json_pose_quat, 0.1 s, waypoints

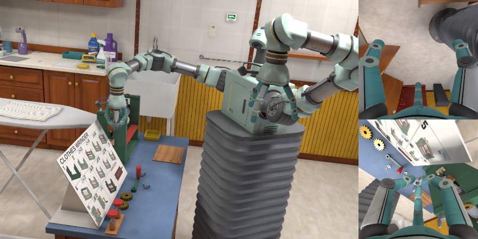R 583 -223 253, 0 1 -100, -20 -98 -1, 13, tips 0 -16 146, 11 7 145, -13 7 145. L 271 409 528, 0 0 -100, 0 -100 0, 142, tips 0 82 147, 71 -41 147, -71 -41 147. Base. Camera 898 1199 840, -38 -86 -35, -92 37 9
{"right": {"position": [0.583, -0.223, 0.253], "rotation": [0.003, -0.995, 0.099, -0.001], "gripper": 0.013, "thumb": [0.000, -0.016, 0.146], "index": [0.011, 0.007, 0.145], "middle": [-0.013, 0.007, 0.145]}, "left": {"position": [0.271, 0.409, 0.528], "rotation": [0.001, 1.000, 0.000, -0.001], "gripper": 0.142, "thumb": [0.000, 0.082, 0.147], "index": [0.071, -0.041, 0.147], "middle": [-0.071, -0.041, 0.147]}, "base": [0.000, 0.000, 0.000]}

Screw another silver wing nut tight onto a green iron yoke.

{"right": {"position": [0.607, -0.284, 0.295], "rotation": [-0.001, -0.998, 0.068, -0.002], "gripper": 0.000, "thumb": [0.000, -0.005, 0.141], "index": [0.005, 0.001, 0.141], "middle": [-0.005, -0.001, 0.140]}, "left": {"rotation": [0.001, 1.000, 0.000, 0.000]}, "base": [0.000, 0.000, -0.001]}
